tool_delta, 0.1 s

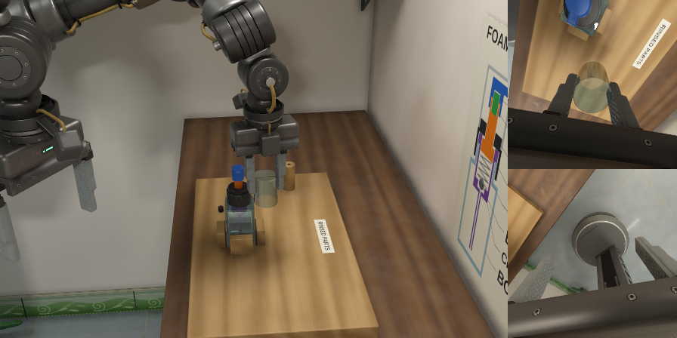R -255 395 607, 0 100 0, -52 0 -85, 110. L 6 537 941, 0 100 0, 97 0 25, 42. Base. Camera 738, -1 47 88, 100 3 0

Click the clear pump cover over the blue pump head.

R500500500 L532488460500500491495 B500500500
